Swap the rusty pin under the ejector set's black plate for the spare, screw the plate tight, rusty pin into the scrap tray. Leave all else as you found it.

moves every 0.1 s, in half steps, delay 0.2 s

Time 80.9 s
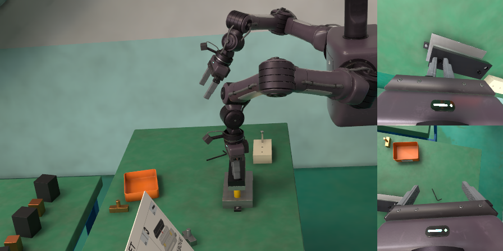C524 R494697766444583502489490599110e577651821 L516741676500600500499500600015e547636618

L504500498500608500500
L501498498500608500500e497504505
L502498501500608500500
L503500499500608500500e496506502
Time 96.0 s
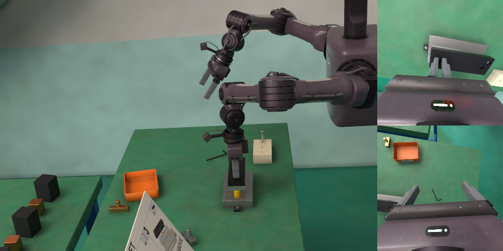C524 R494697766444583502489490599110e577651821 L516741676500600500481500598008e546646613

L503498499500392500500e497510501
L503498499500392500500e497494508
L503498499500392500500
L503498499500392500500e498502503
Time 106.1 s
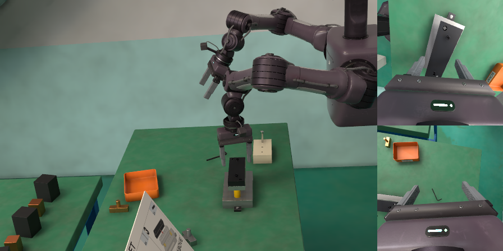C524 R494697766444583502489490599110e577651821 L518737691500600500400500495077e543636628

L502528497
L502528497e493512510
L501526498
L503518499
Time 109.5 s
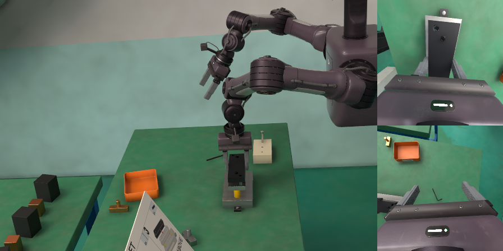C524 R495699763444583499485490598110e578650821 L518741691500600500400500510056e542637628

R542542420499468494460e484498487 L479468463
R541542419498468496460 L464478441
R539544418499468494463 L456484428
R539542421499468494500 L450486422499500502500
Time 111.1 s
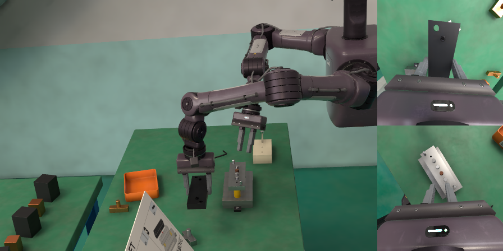C524 R525732702475588460416500554026e559660802 L485734641500600500400500510056e550639610

hold
hold
hold
R503496502
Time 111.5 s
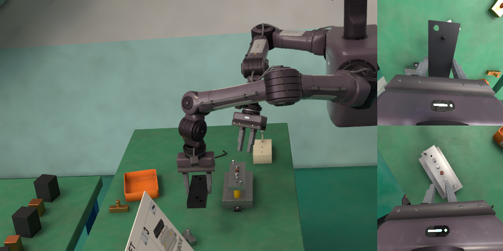C524 R525732703475588460416500554026e559660802 L485733641500600500400500510056e550639610

hold
hold
hold
hold
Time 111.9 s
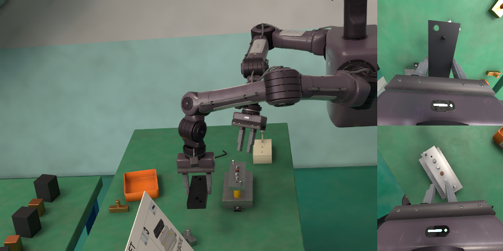C524 R525732702475588460416500554026e559660802 L485734641500600500400500510056e550639610

R488516485
R474534471502500501500
R473536468
R480530475
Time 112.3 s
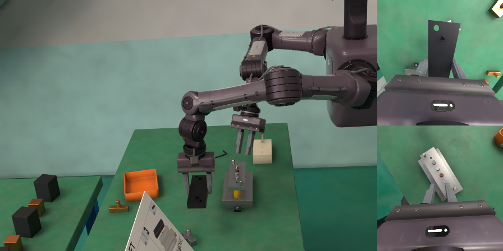C524 R523735700475588460416500554026e558661800 L485733641500600500400500510056e550639610

R488526485
R495520490
R497518493
R497516493
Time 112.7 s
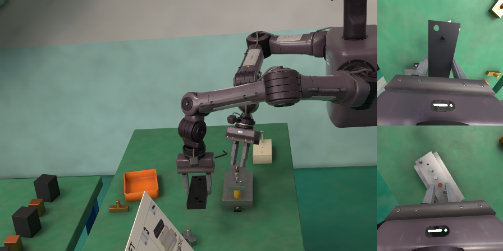C524 R518743694475588461416499554026e553665792 L485734641500600500400500510056e550639610

R500510496
hold
hold
R504496505500500500474
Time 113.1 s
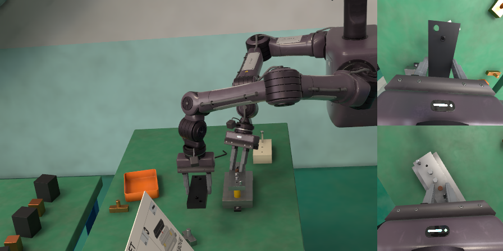C524 R517745693475588461416500554026e553667791 L485734641500600500400500510056e550639610

hold
hold
hold
hold
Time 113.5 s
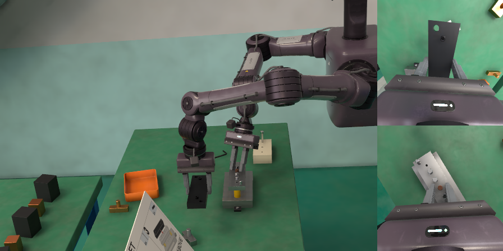C524 R517745693475588461416500554018e553667791 L485733641500600500400500510056e550639610

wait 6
R505498503
hold
hold
R503490502
R503480502
R503472502
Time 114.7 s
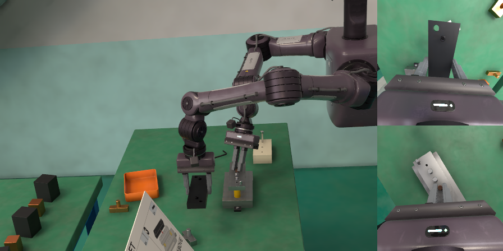C524 R517745693475588461416500554011e553667791 L485734641500600500400500510056e550639610

R503466502
R503456502
R503446502
R503440502
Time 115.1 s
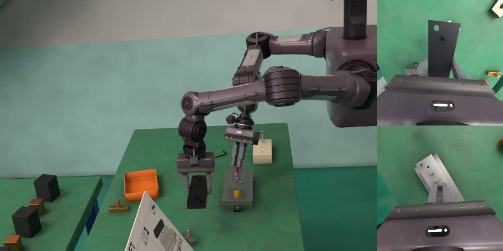C524 R517739693475588461416500554011e553663792 L485734641500600500400500510056e550639610

R503438502
R503436502
R503436502
R503444502e500470496
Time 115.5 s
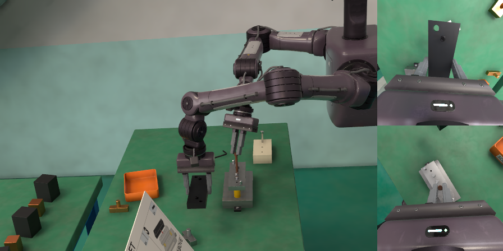C524 R517727693475588461416500554011e553658792 L485734641500600500400500510056e550639610

R503454502e500474496
R504474500e499488494
Re499496497
R505498503
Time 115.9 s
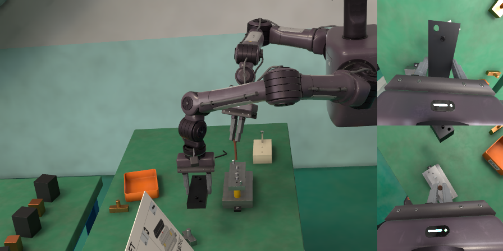C524 R517715693475588461416500554011e554652792 L485733641500600500400500510056e550639610

hold
L503488502 B500500501
R503498502 B501501508
B504503520
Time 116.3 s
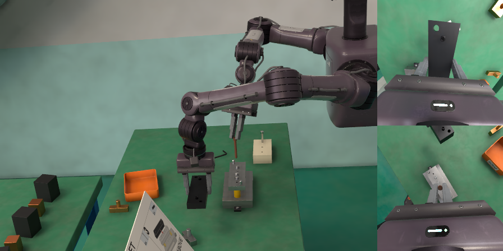C524 R517715693475589461416500554011e554651792 L485734641500600500400500510056e550639610

B507504534
B509506547
B511508557
B512509565
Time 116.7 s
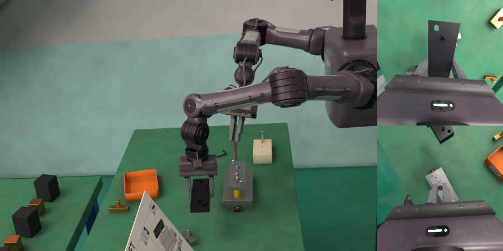C524 R517714686477588459413500549011e547651786 L487733632500600500400500504056e554639604

B513509570
B513509571
B513509570
B512509565
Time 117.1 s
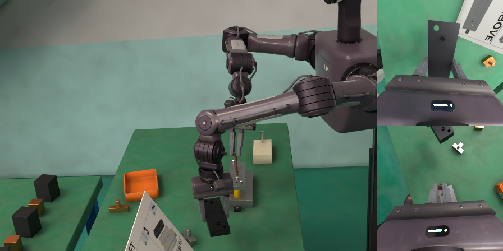C524 R516715659486589456405500531011e527651764 L498734601500600500401500484056e569639587

B511508558
B509506549
B507505537
B504503523
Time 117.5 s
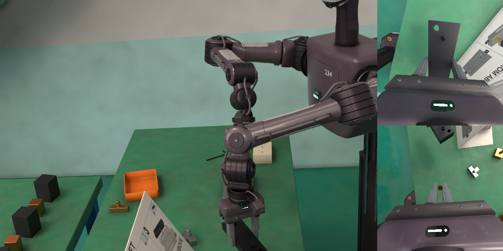C524 R522715633495589454401500511011e511651738 L516734572500600500406500465056e588639573

hold
hold
hold
hold
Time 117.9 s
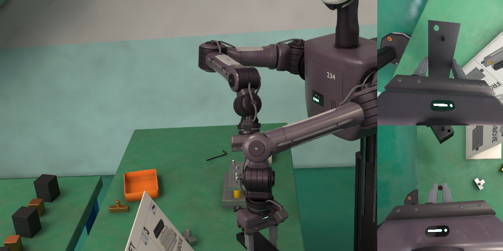C524 R526715623498589454400500503011e506651727 L525734562500600500410500457056e597639569

hold
hold
hold
hold
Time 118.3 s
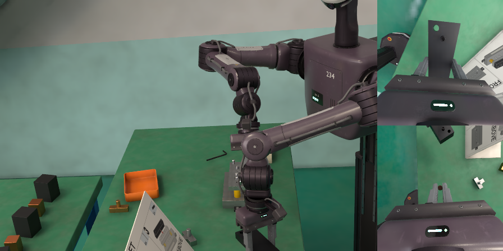C524 R525715624498588453400500503011e507651727 L524733563500600500409500458056e596639569

hold
hold
hold
hold
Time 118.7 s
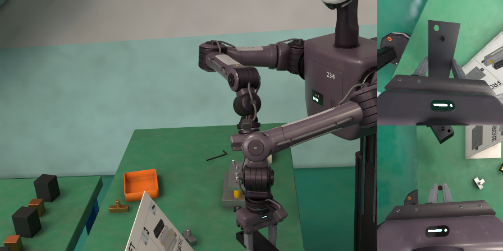C524 R526715624498589453400500503011e507651727 L524734562500600500409500458056e596639569

R482502524501508498500
R461504546505518496500
R440506566507526493500
R429508576507532493500
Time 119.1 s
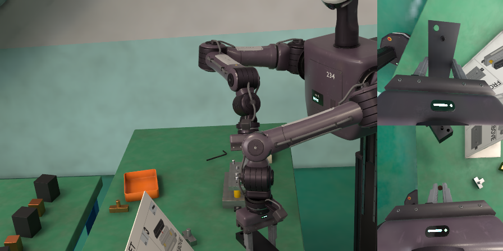C524 R524715625497589454400500506011e506651729 L524734562500600500409500458056e596639569

R426510581509532494500
R426510581509532494500
R426510578509534494500
R426510578508534495500
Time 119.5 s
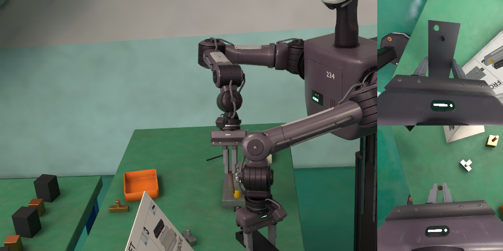C524 R508717640493592460404504528011e506652741 L524733563500600500409500458056e596639569

R424510580508534495500e510488540
R423510581507534497500e512478534
R424508580507534497500e510490533
R424510580505534496500e508498524
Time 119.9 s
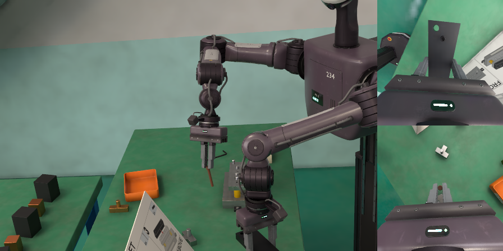C524 R491720657488594469415506552011e508652752 L524734562500600500409500458056e596639569

R424510580506536499500e509488520
R426508578504536500500e507488514
R427508579504534500500
R427508579504534500500
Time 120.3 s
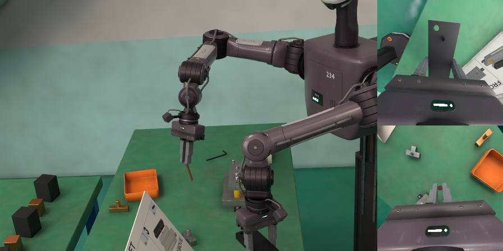C524 R473723675483596477432505573011e511649760 L524734562500600500409500458056e596639569

R426508578504534500500
R426510578503536502500
R427510579502536504500
R428508577502534504500
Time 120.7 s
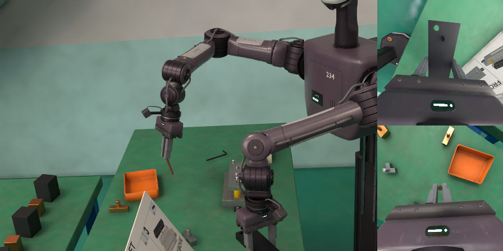C524 R456725691478597486454503589011e512650763 L524733563500600500409500458056e596639569

R440506566503528502500
R456504550503522502500
R478500526
R497496508
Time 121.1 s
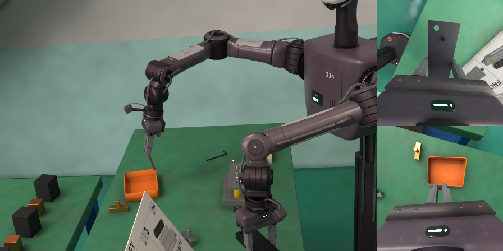C524 R439728708474596494478501598011e512652763 L524733563500600500409500458056e596639569

R503496502
hold
hold
R503516502
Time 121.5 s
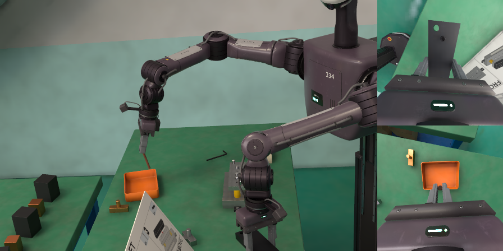C524 R436728711473596496483500599011e511652762 L524733563500600500409500458056e596639569

R503534502499502497500e494508484
R502548504
R502554504499500497500
R502552504
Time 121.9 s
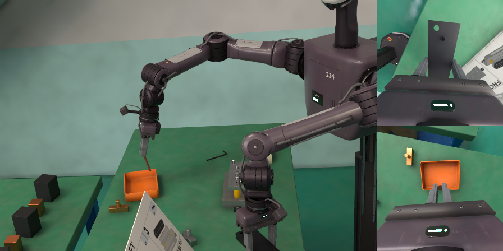C524 R436732711474596496483500599011e511653761 L524733563500600500409500458056e596639569

R503542502
R503532502500500500500
R499522502
R484516499498500506500
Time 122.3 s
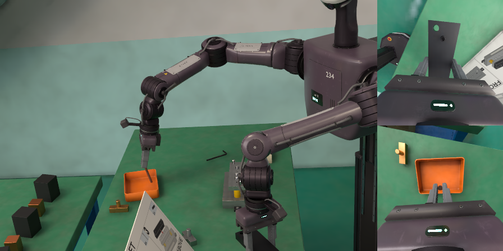C524 R436743711475597496483500599011e510657759 L524734563500600500409500458056e596639569

R469516497499500513500
R468520498499500513500
R471526498499500513500
R475532498497500515500
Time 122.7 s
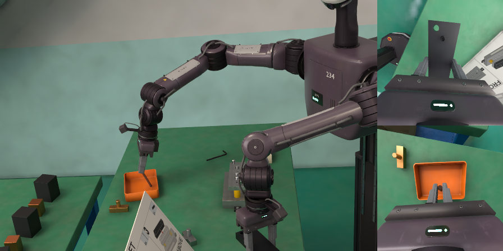C524 R431748710471596495484500599012e509660757 L524733563500600500409500458056e596639569

R477534499497500515500
R483534501496500514500
R488534500496500514500
R494528501498500511500
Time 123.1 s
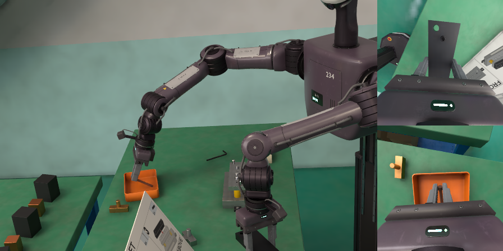C524 R425755709462592494484500599012e509664756 L524734563500600500409500458056e596639569

R499522502499500509500
R502510501
R503502502 L503490502
hold
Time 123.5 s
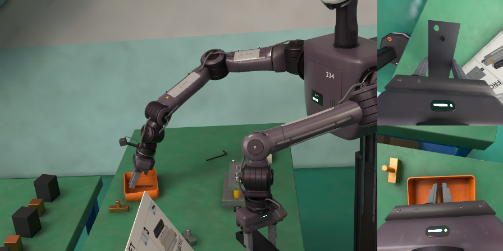C524 R422762709454589492484500599012e509668756 L524733563500600500409500458056e596639569

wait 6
R503498502500500500514
hold
hold
hold
hold
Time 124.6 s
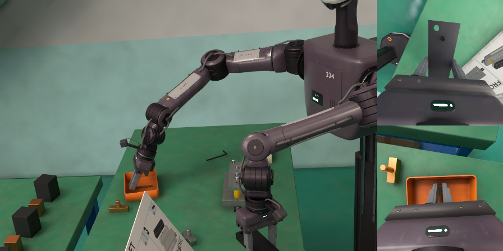C524 R422762709454588492484500599012e509668756 L524734563500600500409500458056e596639569

hold
R504482500
R506454502
R509430504
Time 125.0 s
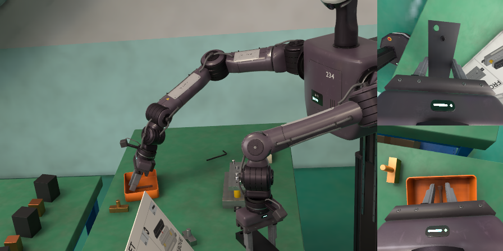C524 R422762709454588492484500599026e509668756 L524734563500600500409500458056e596639569

R514420504e501462513
R518412505
R526406505
R523426505
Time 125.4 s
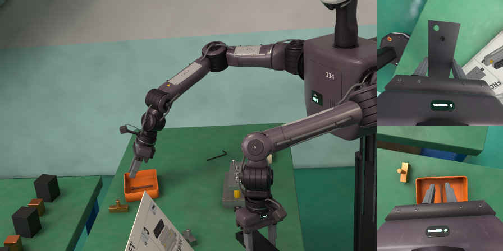C524 R424747709453588492484500599026e510662761 L524734563500600500409500458056e596639569

R511466505
hold
R502500501
hold
